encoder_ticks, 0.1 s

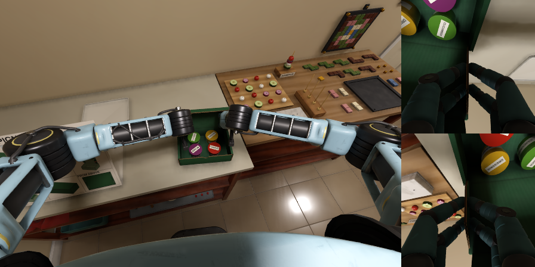R joints 54 42 -82 105 -154 71 171, 537 -162 165, 56 -8 -82, 15 99 1, 0, tips 18 -8 130, 19 4 129, -19 6 130, -19 -6 131. L joints 62 19 -92 91 28 -78 2, 537 37 166, 57 9 -82, -17 99 -1, 0, tips 19 5 130, 19 -7 130, -19 -7 130, -19 6 130. Torso joints 910. Base. Head -6 57. Camera 125 -8 737, 54 -5 -84, -10 -99 0
2665,2528,1111,3237,293,2860,3988,0,18,-8,130,19,4,129,-19,6,130,-19,-6,131,2757,2265,1002,3086,2361,1157,2068,0,19,5,130,19,-7,130,-19,-7,130,-19,6,130,910,0,0,2048,1982,2699

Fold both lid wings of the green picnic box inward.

2665,2512,1110,3230,282,2882,4016,0,19,16,115,19,-26,106,-19,-27,105,-19,28,105,2754,2250,1005,3075,2360,1140,2085,0,19,-19,115,19,27,105,-19,25,106,-19,-27,106,911,0,0,2048,1982,2699
